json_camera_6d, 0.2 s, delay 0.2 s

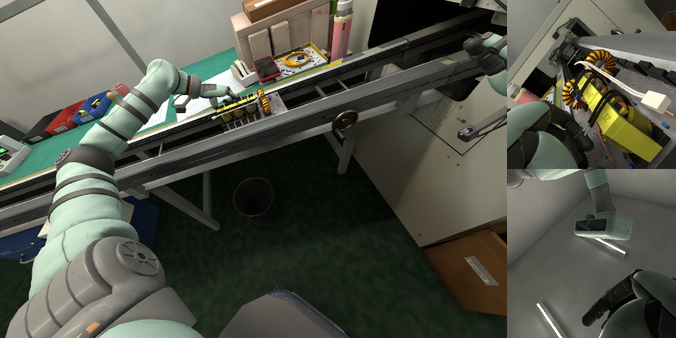R 261 -141 192, -76 -64 11, -46 41 -79, 9, tips 13 24 104, 13 55 105, 6 36 62. L -72 -196 564, 43 44 78, -88 39 27, 11, tips 15 -23 90, 15 -56 92, 5 -37 63. Camera 1102, -27 -55 -79
{"right": {"position": [0.261, -0.141, 0.192], "rotation": [-0.461, 0.648, 0.606, -0.462, 0.407, -0.788], "gripper": 0.009, "thumb": [0.013, 0.024, 0.104], "index": [0.013, 0.055, 0.105], "middle": [0.006, 0.036, 0.062]}, "left": {"position": [-0.072, -0.196, 0.564], "rotation": [0.189, 0.807, -0.560, -0.881, 0.392, 0.267], "gripper": 0.011, "thumb": [0.015, -0.023, 0.090], "index": [0.015, -0.056, 0.092], "middle": [0.005, -0.037, 0.063]}}

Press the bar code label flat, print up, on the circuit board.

{"right": {"position": [0.261, -0.142, 0.192], "rotation": [-0.461, 0.648, 0.605, -0.462, 0.407, -0.788], "gripper": 0.009, "thumb": [0.013, 0.025, 0.104], "index": [0.013, 0.056, 0.105], "middle": [0.006, 0.036, 0.062]}, "left": {"position": [-0.069, -0.196, 0.565], "rotation": [0.189, 0.806, -0.561, -0.880, 0.392, 0.267], "gripper": 0.011, "thumb": [0.014, -0.023, 0.090], "index": [0.015, -0.056, 0.092], "middle": [0.005, -0.037, 0.063]}}
